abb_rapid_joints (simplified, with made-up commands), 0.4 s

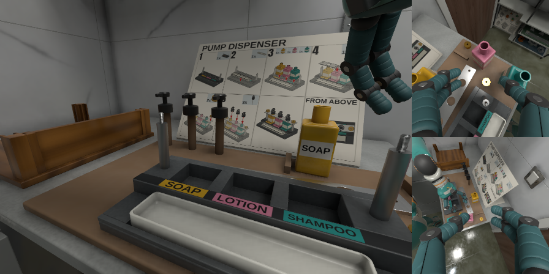R joints 32 107 32 96 130 -93 71, 359 -349 436, 50 47 -73, 78 -61 14, 38, tips 0 -28 145, 12 26 147, -12 26 147. L joints 102 29 -67 105 -96 63 -70, 372 -180 149, 10 -56 -82, -99 -16 -1, 68, tips 0 43 146, 12 -42 147, -12 -42 147. Torso joints 470. Base. Head 4 17. Camera 201 6 166, 95 6 -30, 6 -100 0
T_ROB_R: MoveAbsJ [31.8,107.0,32.5,96.5,129.9,-93.5,70.7], v10, fine, tool0;
T_ROB_R: g_MoveTo 37.5;
T_ROB_R: Set_thumb [0.0,-28.2,145.3];
T_ROB_R: Set_index [11.5,26.4,146.7];
T_ROB_R: Set_middle [-11.5,26.4,146.7];
T_ROB_L: MoveAbsJ [102.3,28.6,-66.6,105.4,-96.5,63.0,-70.2], v10, fine, tool0;
T_ROB_L: g_MoveTo 67.8;
T_ROB_L: Set_thumb [0.0,42.9,145.6];
T_ROB_L: Set_index [11.5,-42.1,146.9];
T_ROB_L: Set_middle [-11.5,-42.0,146.5];
Set_torso [470.3];
Set_base [0.0,0.0,0.0];
Set_head [3.7,17.5];

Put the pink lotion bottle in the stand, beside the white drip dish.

T_ROB_R: MoveAbsJ [31.8,106.9,32.5,96.5,129.9,-93.6,70.7], v10, fine, tool0;
T_ROB_R: g_MoveTo 38.0;
T_ROB_R: Set_thumb [0.0,-28.6,145.8];
T_ROB_R: Set_index [11.5,26.8,146.8];
T_ROB_R: Set_middle [-11.5,26.8,146.8];
T_ROB_L: MoveAbsJ [96.1,18.5,-60.3,80.5,-75.1,66.3,-124.2], v300, fine, tool0;
T_ROB_L: g_MoveTo 67.9;
T_ROB_L: Set_thumb [0.0,43.1,145.6];
T_ROB_L: Set_index [11.5,-42.4,146.9];
T_ROB_L: Set_middle [-11.5,-42.3,146.5];
Set_base [0.1,0.0,0.0];
